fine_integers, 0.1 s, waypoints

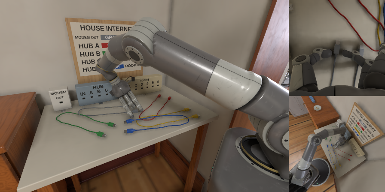R 660 -129 827, -34 -37 -86, -81 58 7, 29, tips 0 -26 156, 30 125 156, 0 26 160, -30 125 156. Base. Camera 164 402 1223, 55 -72 -42, -79 -61 1
66023,-12923,82671,12244,-23325,2342,2876,0,-2642,15641,3034,12501,15643,0,2564,16030,-3034,12517,15629,0,0,0

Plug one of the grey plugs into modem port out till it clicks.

65944,-12818,82279,12088,-23261,2209,720,0,-1598,15826,3034,12414,15649,0,1371,16029,-3034,12415,15648,75,0,13
